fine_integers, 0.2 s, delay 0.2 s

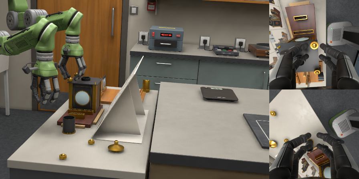R 429 -412 144, 0 0 -100, -83 55 0, 14, tips 18 -15 147, 18 15 147, -18 14 146, -18 -15 147. L 455 -124 173, 0 0 -100, -99 13 0, 31, tips 18 23 147, 18 -23 147, -18 -23 147, -18 23 147. Base. Camera 863 -1706 543, -8 97 -25, 99 9 6
42904,-41164,14389,-14835,27667,-20,1388,1839,-1516,14675,1842,1472,14656,-1842,1448,14648,-1842,-1473,14662,45501,-12425,17288,-20743,23590,-20,3059,1820,2317,14672,1842,-2342,14672,-1842,-2336,14667,-1843,2291,14672,0,0,0

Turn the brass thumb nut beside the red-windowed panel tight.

42919,-41170,14383,-14848,27659,-38,1431,1839,-1533,14679,1842,1504,14667,-1842,1480,14659,-1842,-1507,14673,44033,-12953,17084,-28856,12393,-3,3042,1820,2301,14669,1842,-2327,14670,-1842,-2264,14671,-1842,2274,14678,-3,1,0
